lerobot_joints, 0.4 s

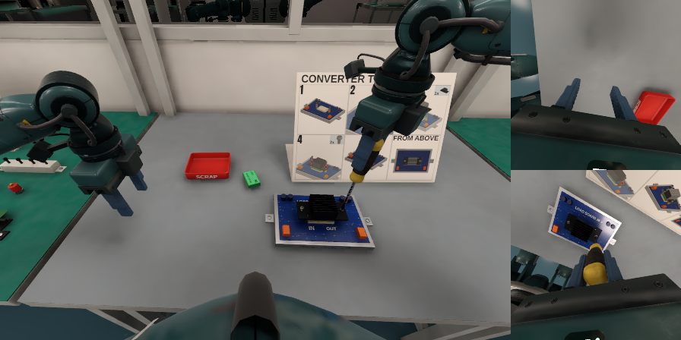R joints 125 48 -110 111 -67 89 20, 405 -202 1003, 0 0 -100, 62 -78 0, 29. L joints 79 61 -69 121 -89 101 -34, 383 250 918, 0 -1 -100, 100 -4 0, 56. Torso joints 315. Base. Head 0 43. Camera 111 0 1248, 73 0 -68, 0 -100 0
{"right_j1.pos": 125.1, "right_j2.pos": 48.3, "right_j3.pos": -110.2, "right_j4.pos": 111.4, "right_j5.pos": -66.5, "right_j6.pos": 88.6, "right_j7.pos": 20.2, "right_grip.pos": 26, "left_j1.pos": 78.6, "left_j2.pos": 61.2, "left_j3.pos": -69.5, "left_j4.pos": 120.8, "left_j5.pos": -89.2, "left_j6.pos": 101.4, "left_j7.pos": -33.7, "left_grip.pos": 51, "t1.pos": 315.0, "forward.pos": 0.0, "left.pos": 0.0, "turn_left.pos": 0.0, "pan.pos": 0.0, "tilt.pos": 43.0}

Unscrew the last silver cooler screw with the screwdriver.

{"right_j1.pos": 120.3, "right_j2.pos": 49.8, "right_j3.pos": -105.2, "right_j4.pos": 112.3, "right_j5.pos": -69.3, "right_j6.pos": 90.6, "right_j7.pos": -32.7, "right_grip.pos": 0, "left_j1.pos": 78.5, "left_j2.pos": 61.1, "left_j3.pos": -69.5, "left_j4.pos": 120.7, "left_j5.pos": -89.4, "left_j6.pos": 101.3, "left_j7.pos": -33.7, "left_grip.pos": 51, "t1.pos": 316.0, "forward.pos": 0.0, "left.pos": 0.0, "turn_left.pos": 0.0, "pan.pos": 0.0, "tilt.pos": 42.9}
